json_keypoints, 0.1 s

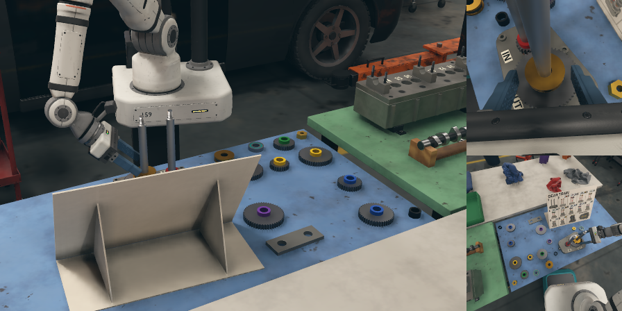R 462 -92 103, 5 74 -67, 100 -6 1, 66. Base. Camera 1887 -135 902, -86 18 -48, 19 98 2
{"arm": {"points": [455.9, -181.0, 182.8, 418.9, -89.2, 102.3, 505.1, -94.7, 102.9]}, "base": [0.0, 0.0, 0.000]}

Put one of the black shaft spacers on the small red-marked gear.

{"arm": {"points": [454.5, -185.4, 236.6, 427.5, -94.6, 156.2, 491.8, -98.0, 156.5]}}
